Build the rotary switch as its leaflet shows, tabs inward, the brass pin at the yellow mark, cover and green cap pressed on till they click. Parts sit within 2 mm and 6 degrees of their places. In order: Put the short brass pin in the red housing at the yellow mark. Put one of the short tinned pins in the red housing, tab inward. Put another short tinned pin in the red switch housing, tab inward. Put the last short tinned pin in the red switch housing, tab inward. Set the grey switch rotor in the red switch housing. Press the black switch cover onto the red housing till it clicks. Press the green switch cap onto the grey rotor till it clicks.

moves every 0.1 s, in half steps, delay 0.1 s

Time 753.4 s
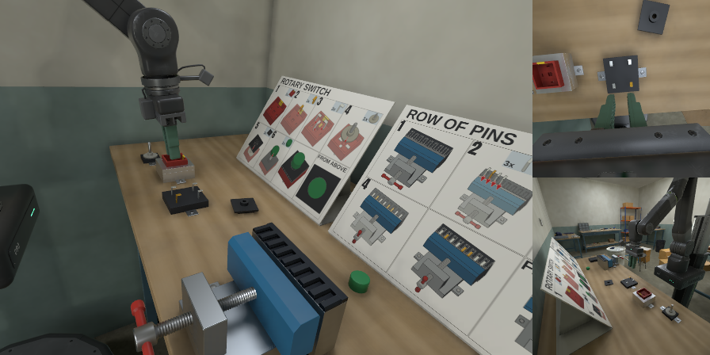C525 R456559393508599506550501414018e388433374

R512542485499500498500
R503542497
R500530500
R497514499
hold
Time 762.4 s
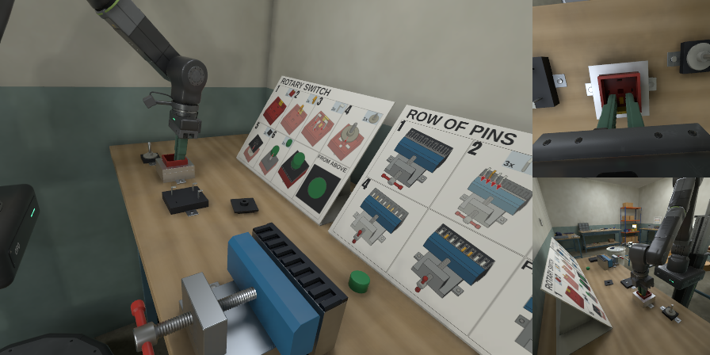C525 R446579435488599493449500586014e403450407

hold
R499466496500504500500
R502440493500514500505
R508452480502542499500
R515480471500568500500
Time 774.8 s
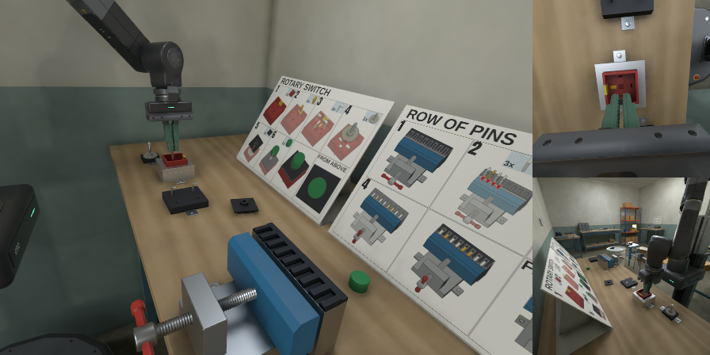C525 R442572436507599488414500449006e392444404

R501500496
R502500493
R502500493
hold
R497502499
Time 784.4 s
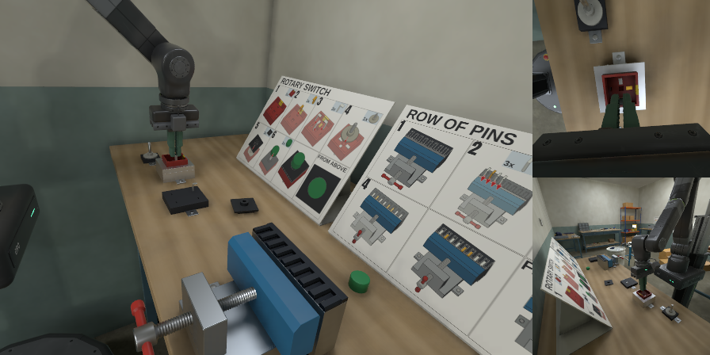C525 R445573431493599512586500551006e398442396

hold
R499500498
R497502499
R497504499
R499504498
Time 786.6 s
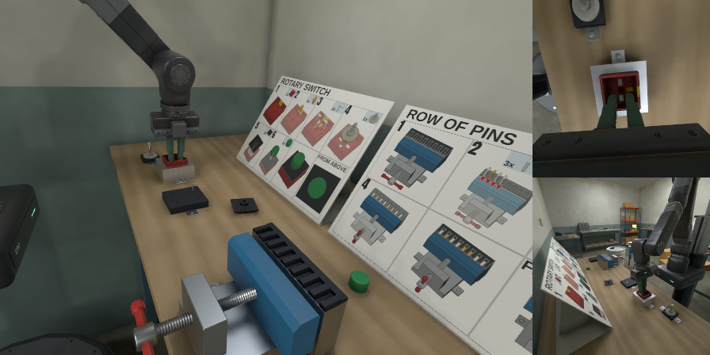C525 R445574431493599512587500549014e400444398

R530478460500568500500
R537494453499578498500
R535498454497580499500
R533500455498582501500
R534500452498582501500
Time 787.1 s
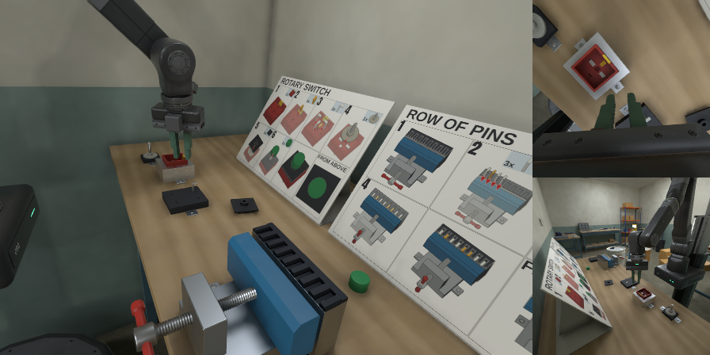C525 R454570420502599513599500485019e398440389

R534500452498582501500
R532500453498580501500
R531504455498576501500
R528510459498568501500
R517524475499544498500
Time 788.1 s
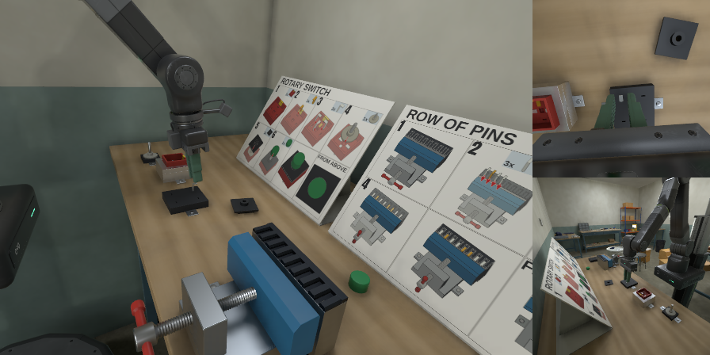C525 R464576405510599506550500414019e406443388

R497512499
R497524499500500500482
R498518501
hold
hold
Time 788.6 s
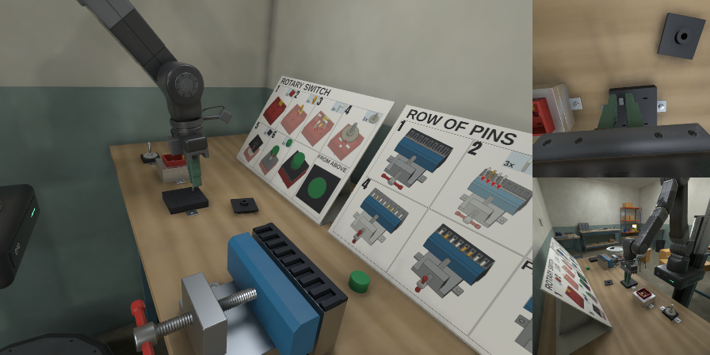C525 R464580405509599506550500414006e408444389

hold
R499498498
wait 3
R497480499
R498456501
R493436505
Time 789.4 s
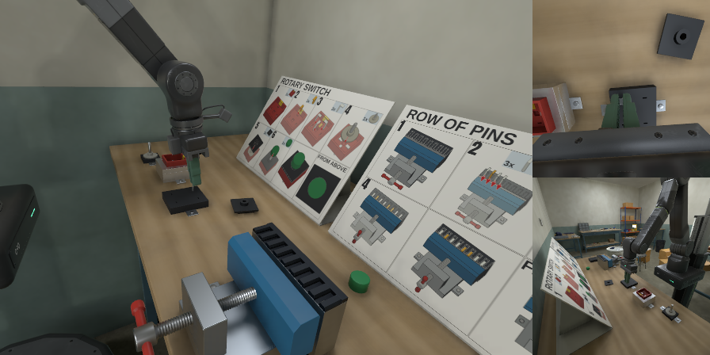C525 R464578405509599506550500414006e407444388

R485428512
R468446535
R449474560502498499500
R438492572501498497500
R436498571
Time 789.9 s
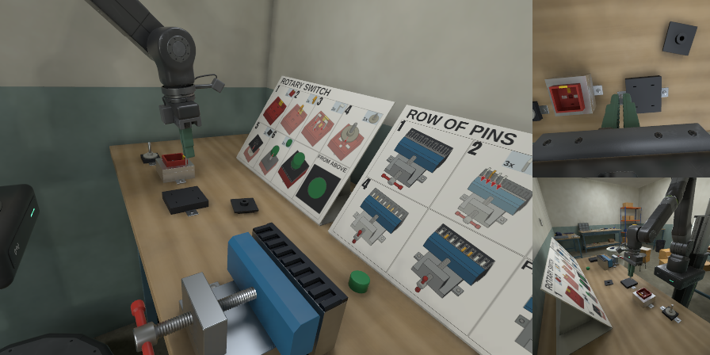C525 R458564413510599506551500414006e394437385

R438500570502500499500
R442502565504500499500
R458512544
R477524525
R491534510
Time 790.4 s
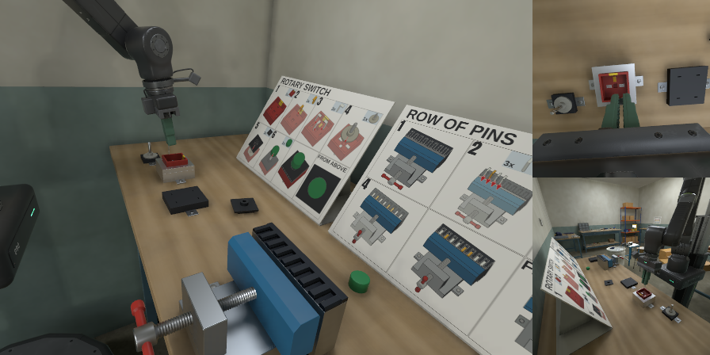C525 R443565431512599507551500414006e387437391

R496534501
R499520498
hold
hold
hold
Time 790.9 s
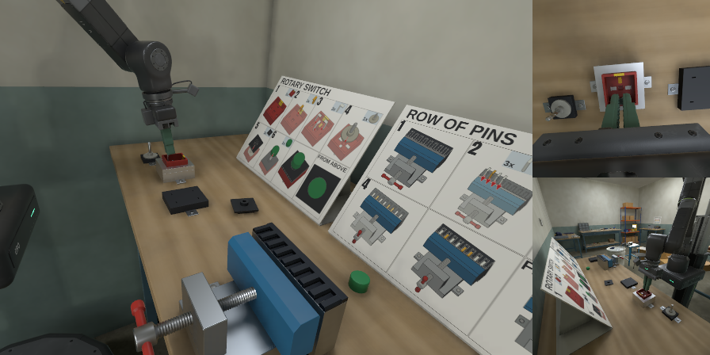C525 R442572432512599507551500414006e390439396

R497502499
R495506498
R497506499
R502502499
R504500501
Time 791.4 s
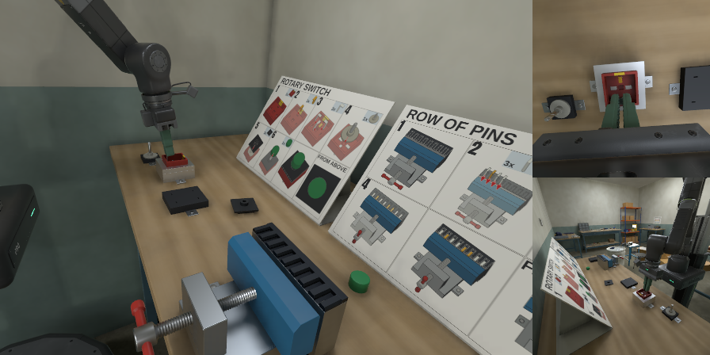C525 R441573432512599507551500414006e390440396

hold
hold
R497500499
R497504499
hold
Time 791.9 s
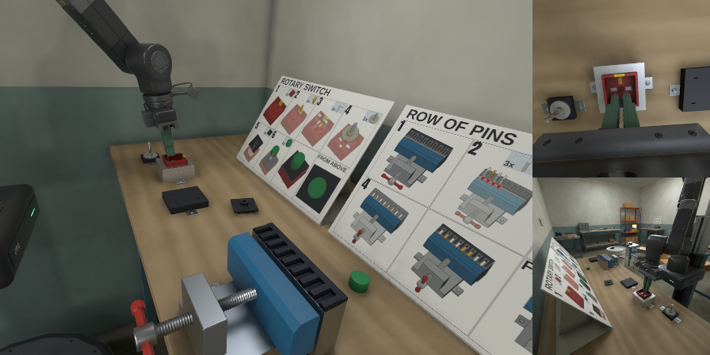C525 R442573432512599507551500414006e390440397

R499502498
hold
hold
hold
R499510498
R499520498
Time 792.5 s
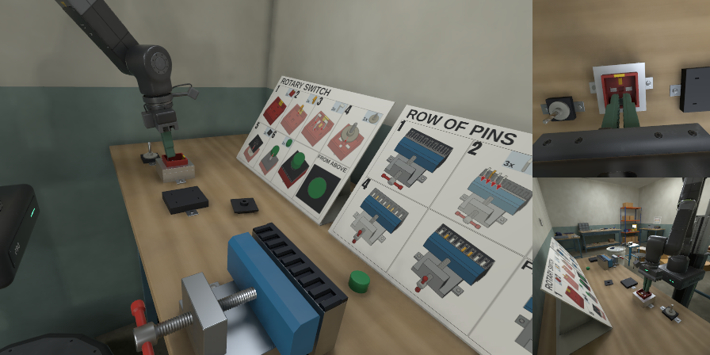C525 R442574432512599507551500414006e391440397

R499524498
R497520499500500500510
R497512499500500500508
hold
hold
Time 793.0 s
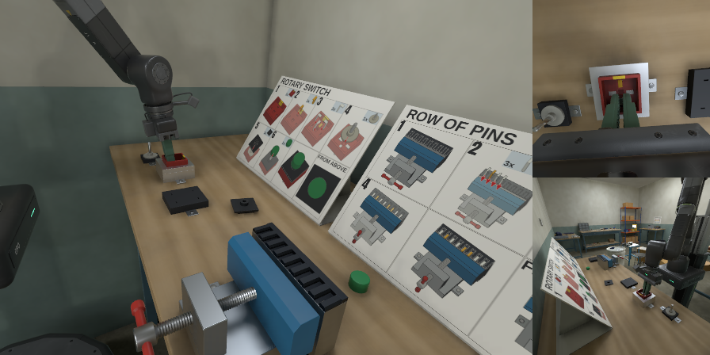C525 R441579432512599507551500414006e393443401

hold
hold
hold
hold
R497470499
R493444505500500500511
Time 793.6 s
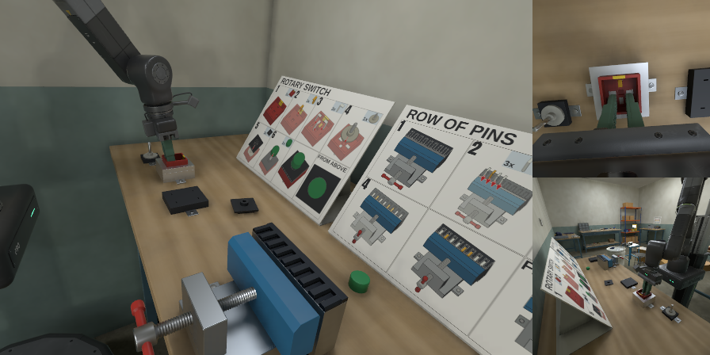C525 R441578432512599507551500414014e393443401

R471444527497500503500
R448458552494500508500
R438468564495500510500
R434472565495500510500
R434476565495500510500
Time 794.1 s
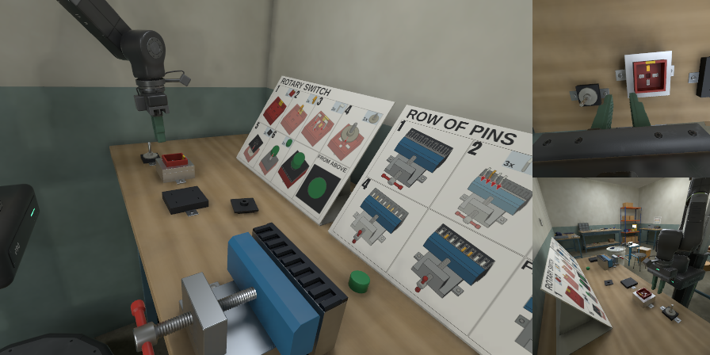C525 R430566444506600504551500414025e384438397

R441482561495500510500
R456502543496500508500
R474524524
R488536508
R498536501501500502500
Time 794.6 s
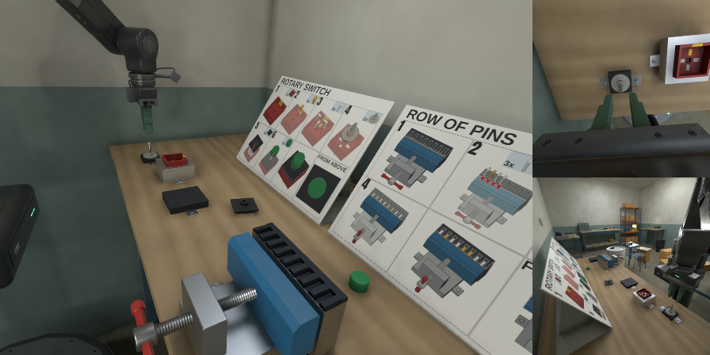C525 R418567456501600500551500414025e380440404

R499522498
hold
hold
hold
R501512497
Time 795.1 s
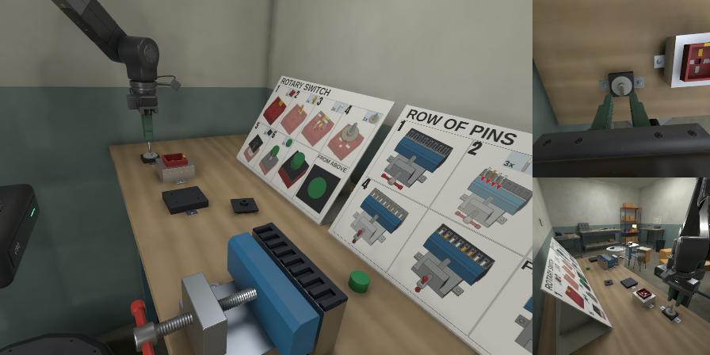C525 R418571457500600500551500414025e381442408

R501528497
R501532497
R499526498
R499514498
hold
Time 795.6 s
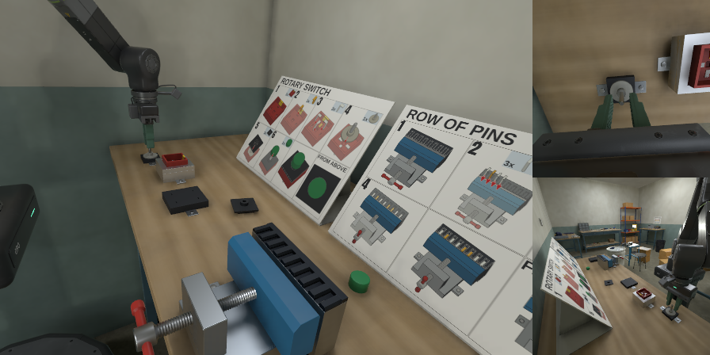C525 R418577457500600500551500414025e383445412

hold
R499498498500500500476
hold
hold
hold
hold
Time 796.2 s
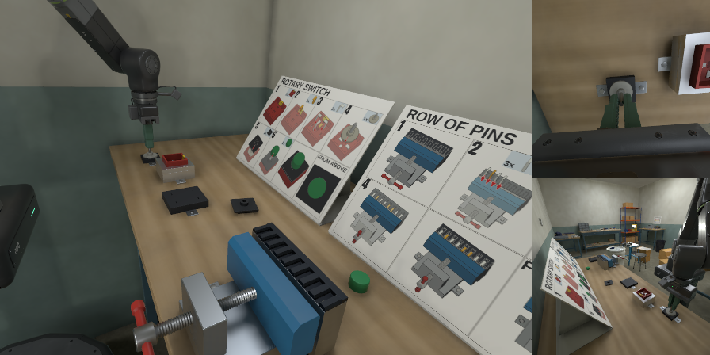C525 R418578457500600500551500414007e383445412

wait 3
R501478496
R501454496
R506432492
R514424485
R536446464
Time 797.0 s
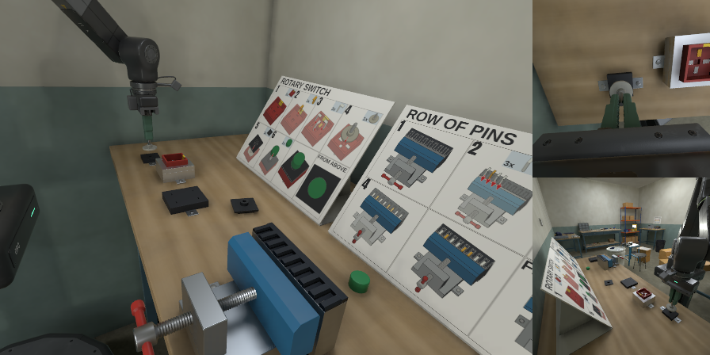C525 R419569456500600500551500414007e381442406

R559474445
R573492435
R573498435
R568502438
R559504444
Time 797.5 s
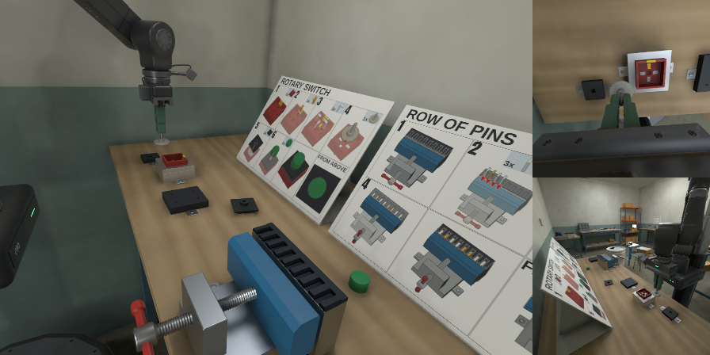C525 R434561442499600501551501414007e386438396

R539514461
R519526481
R506534494
R501530497
R499518498
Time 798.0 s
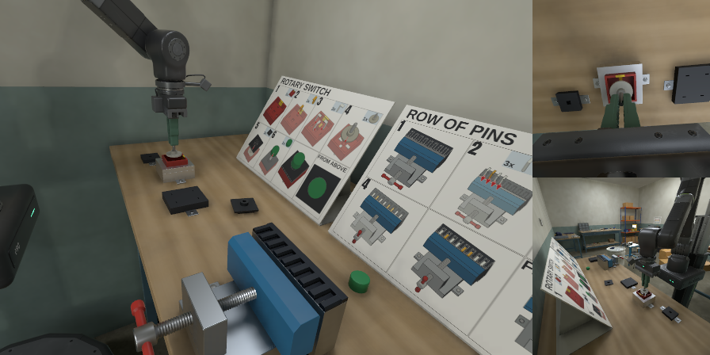C525 R444567434500600500551500414007e392440397

hold
hold
R497498499
hold
R497502499
R499508498
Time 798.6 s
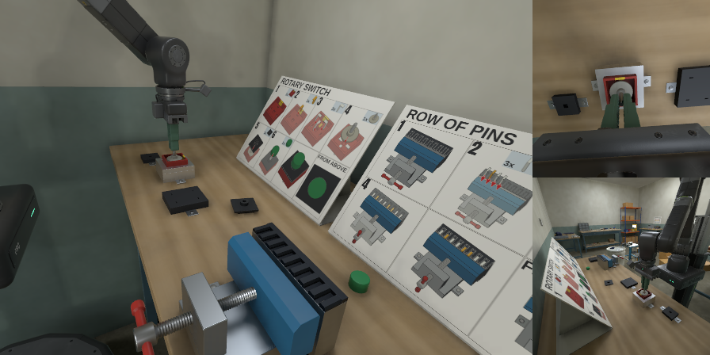C525 R444569434500600500551500414007e393441398

R499510498
R499508498
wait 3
R497500499500500500524
hold
hold
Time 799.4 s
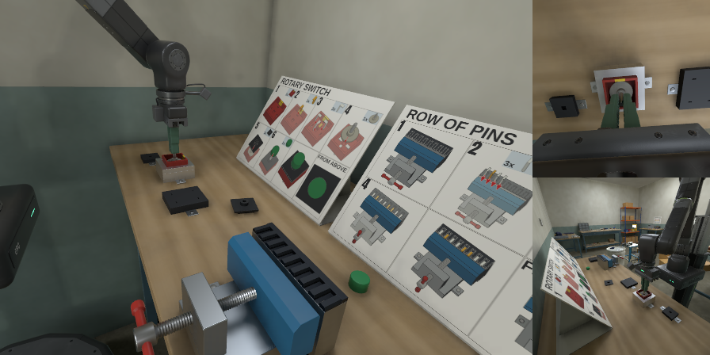C525 R444571434500600500551500414007e394442399

R499500498
hold
R499498498
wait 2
R499470498
R506446494500500500504
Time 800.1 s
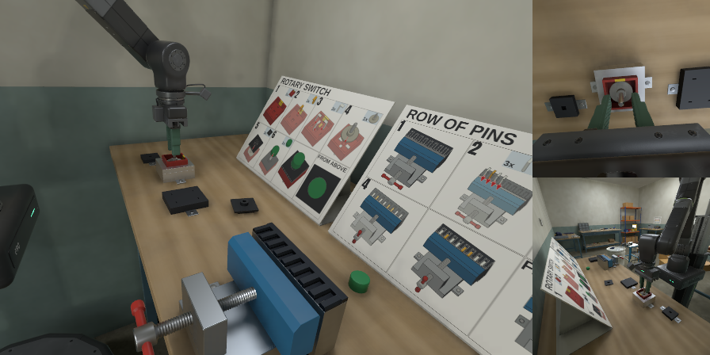C525 R444571434500600500551500414031e394442399

R531454472
R558480452
R571500443
R575510442
R576516440
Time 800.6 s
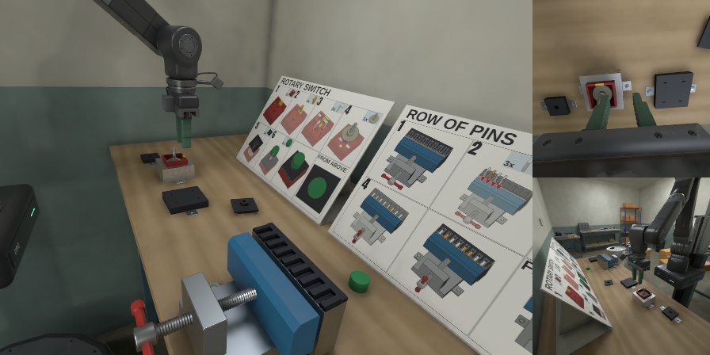C525 R454563425499600500551500414035e397440392

R576516440
R575516440
R575514440
R575514440
R573516441
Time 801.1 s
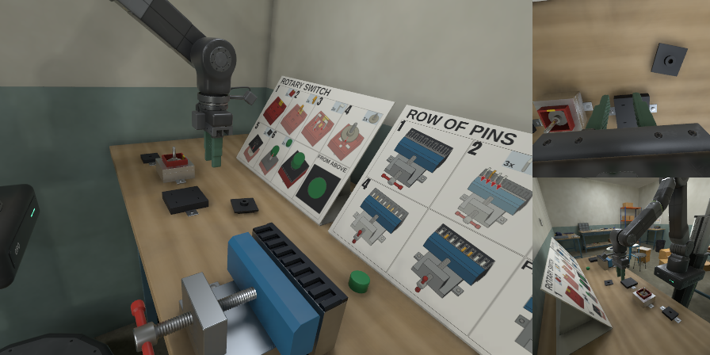C525 R476568409499600500551501414035e411446389

R569516444
R563518450
R543526466
R523534481
R508538493
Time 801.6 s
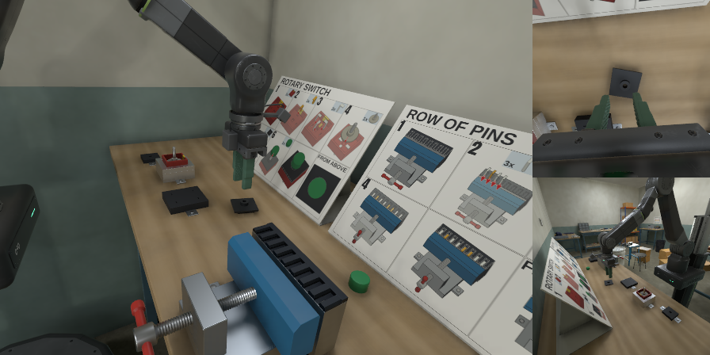C525 R493574395499600500551501414035e425453385

R499536498
R496522499
R498506501
hold
hold
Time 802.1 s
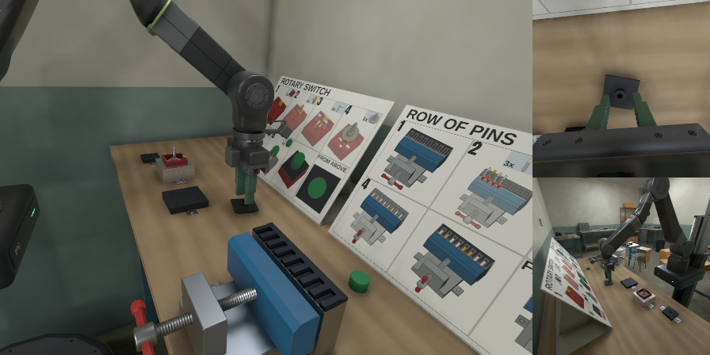C525 R494581394499600500551500414035e429457386

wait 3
R496498501
hold
R498498501
hold
hold
R498508501
R499516503
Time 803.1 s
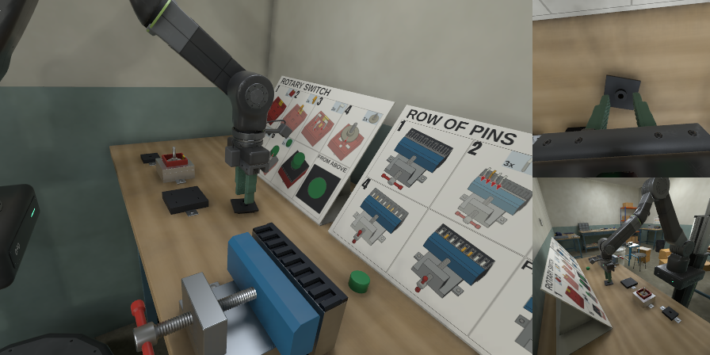C525 R494581394500600500551500414035e429457386

R498518501
R500516500
hold
hold
R497500499502500499466
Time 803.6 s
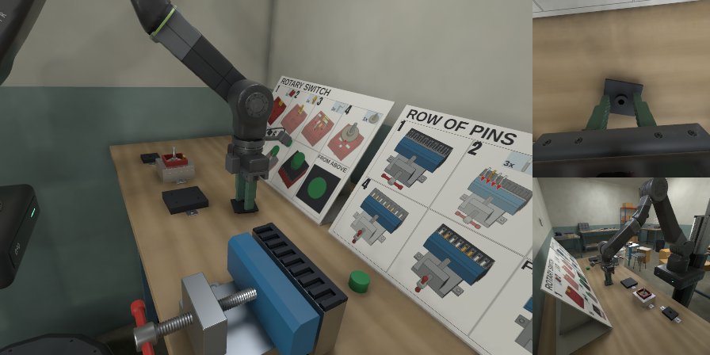C525 R494585395499600500551500414035e431459387

hold
hold
hold
R500500500
R500498500
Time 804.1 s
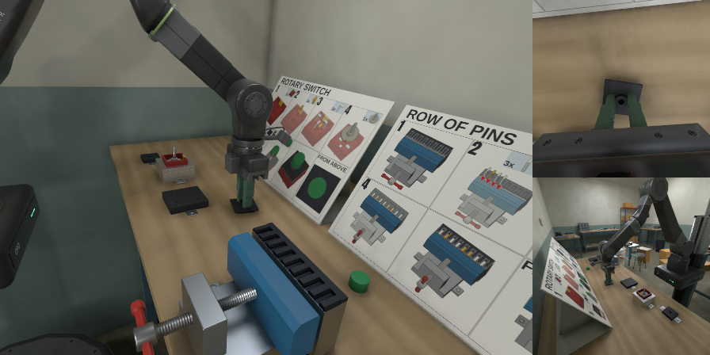C525 R494585395500600501551501414018e431459387

hold
R497498499500500500510
hold
hold
R498498501500500500490
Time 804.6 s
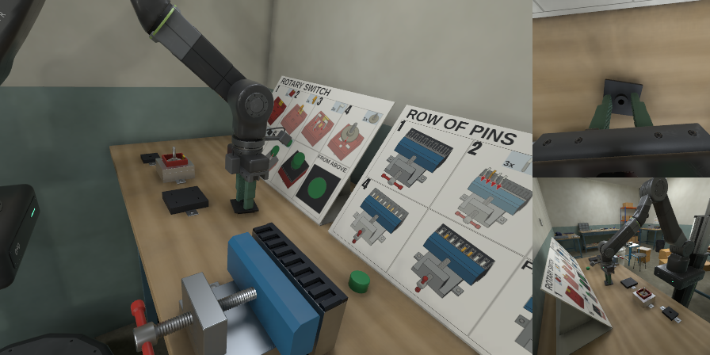C525 R494585394500600501551501414028e431459387

R498498501500500500506
hold
hold
hold
R499494498
R497478499
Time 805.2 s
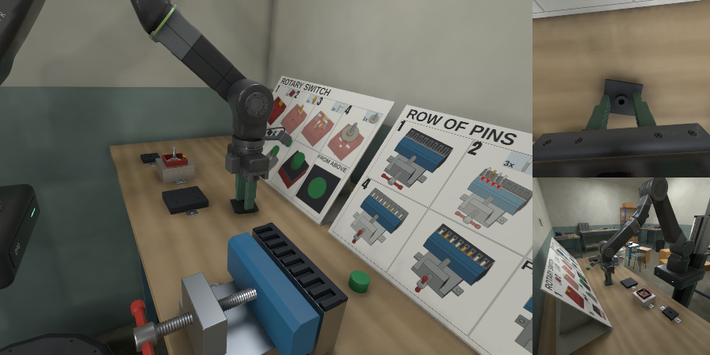C525 R494585395499600501551501414034e431459387

R497466499
R498476501
R498492501
hold
hold
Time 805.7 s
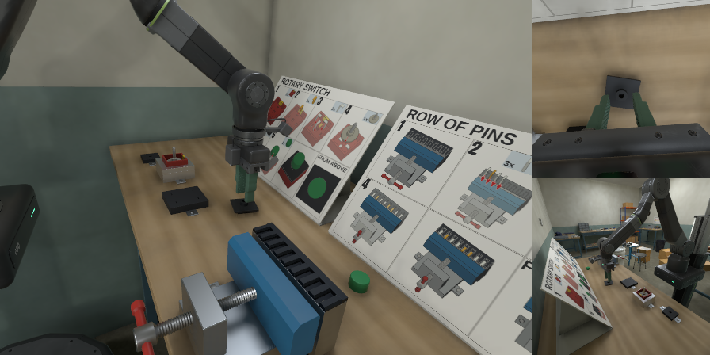C525 R494580395499600501551501414034e429457386

R497510499499500498500
R497520499
R497522499
R497518499
R497510499
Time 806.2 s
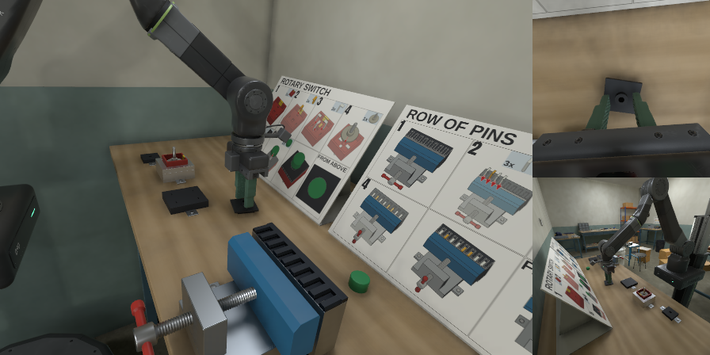C525 R494584394500600500551500414034e430458386

hold
hold
R498498501500500500466
hold
hold
hold
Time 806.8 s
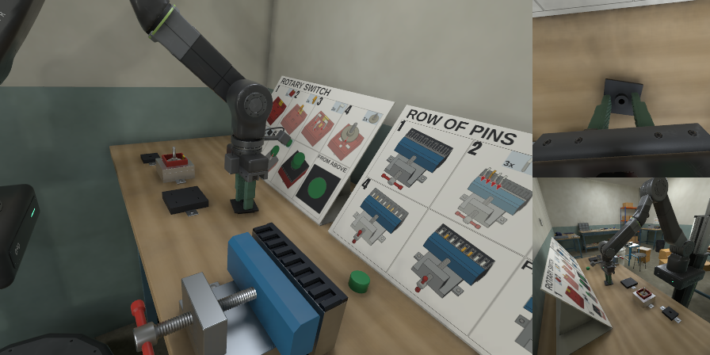C525 R494585395500600500551500414020e431459387

hold
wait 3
R497470499
R496438499
R487418506500498500500
R475418519500496500500
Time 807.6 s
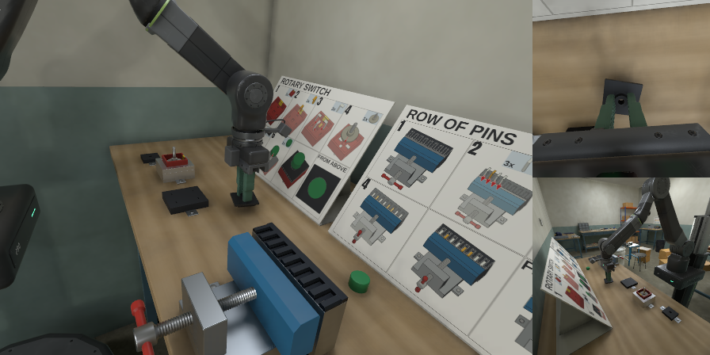C525 R494579394500600500551500414018e427456385

R452442538500494500500
R429470552500490500500
R419484560500488500500
R419486558500490500500
R419486558500490500500
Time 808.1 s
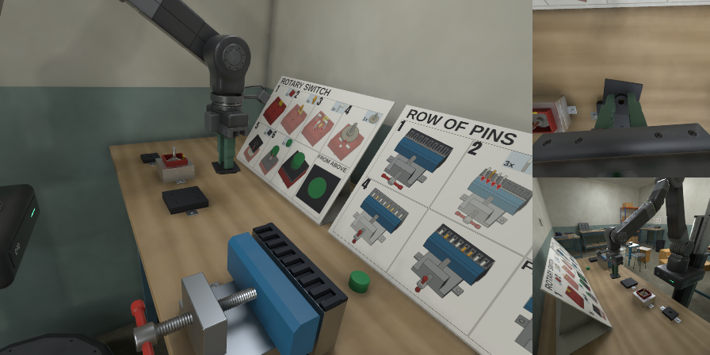C525 R480566406501600500557500418018e412446387

R419486560501488502500
R419486560501488502500
R419486558500490500500
R419486558502490499500
R422486555503490501500
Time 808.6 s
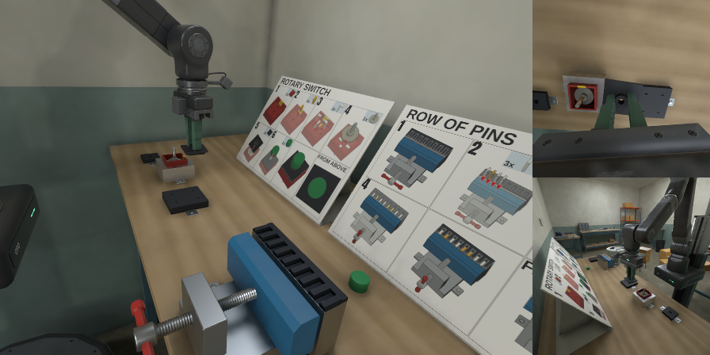C525 R458562422501600500565499424018e397440391

R437496543501492502500
R455508530501494502500
R478520516501496502500
R493528505
R499520498
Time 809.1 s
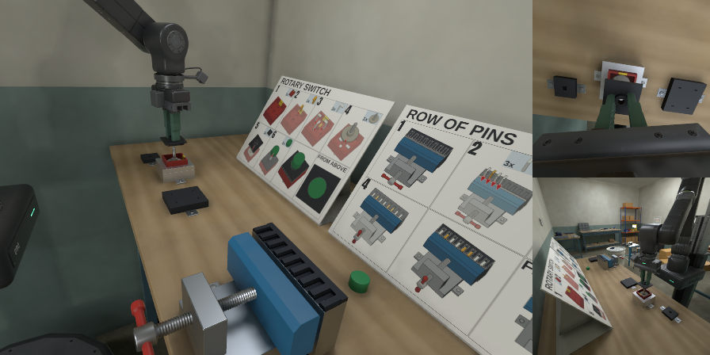C525 R443563433500600500570500429018e390439394

hold
R499498498
hold
hold
R500502500
R500506500
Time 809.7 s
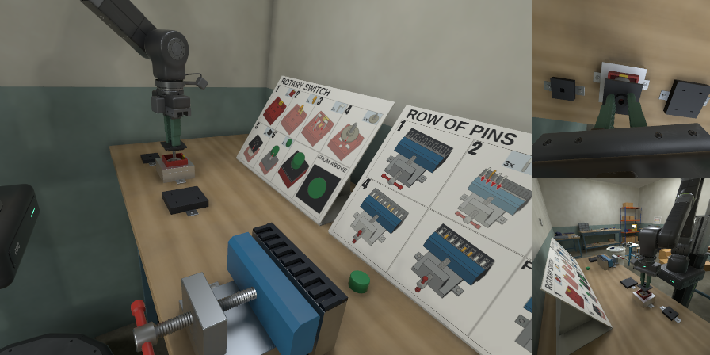C525 R443566433500600500570500429018e392440396

R500508500
R499508498
hold
hold
hold
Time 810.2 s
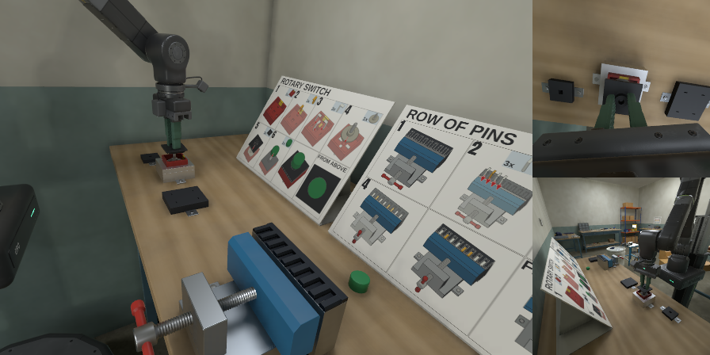C525 R444568434500600500570500429018e393441397

hold
R499514498
R499530498
R499528498
R497518499
R497512499
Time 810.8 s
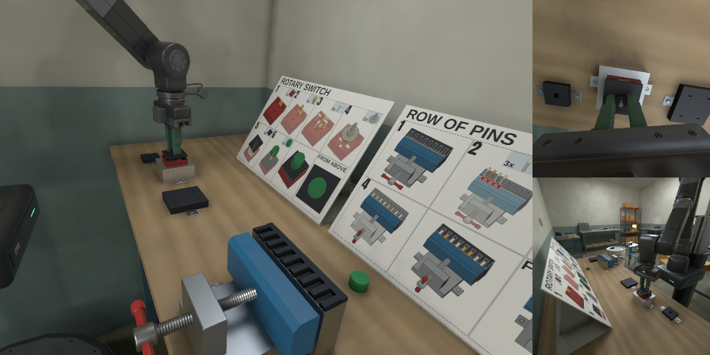C525 R444572434500600500570500429018e395443400

R499514498
R499518498
R499522498
R499522498
hold
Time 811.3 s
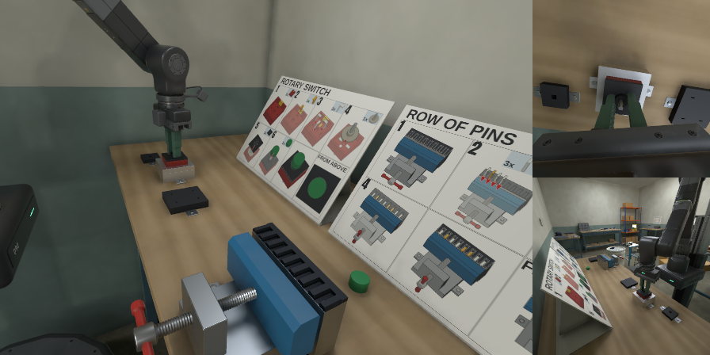C525 R444574434500600500571500429018e396443401

hold
R499514498
R499506498
R499498498
R499492498
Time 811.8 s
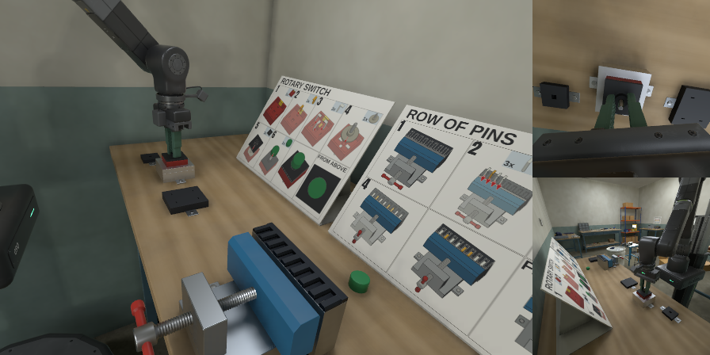C525 R444574434500600500571500429018e395443401

R499490498
hold
hold
hold
hold
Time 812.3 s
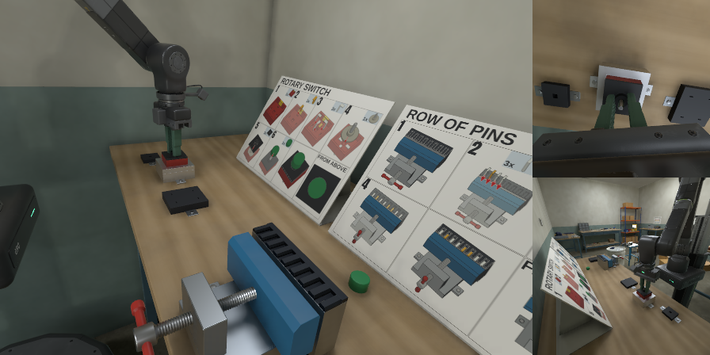C525 R444573434500600500570500429018e395443400

hold
hold
hold
hold
R499502498
